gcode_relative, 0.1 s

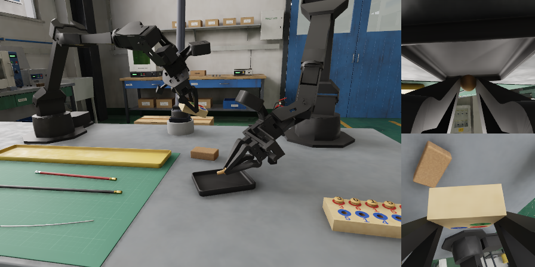R 229 87 140, -38 41 -83, -89 -39 22, 44. L 394 182 33, 23 -78 -58, 97 23 7, 14. Camera 887 186 255, -95 -12 -28, -12 99 -3

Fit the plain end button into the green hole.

T1 G91 G1 X0.0 Y0.0 Z0.0 A0.0 B0.0 C0.0 S34.0
T2 G91 G1 X-6.1 Y-1.0 Z9.0 A1.5 B-5.2 C-5.0 S3.4
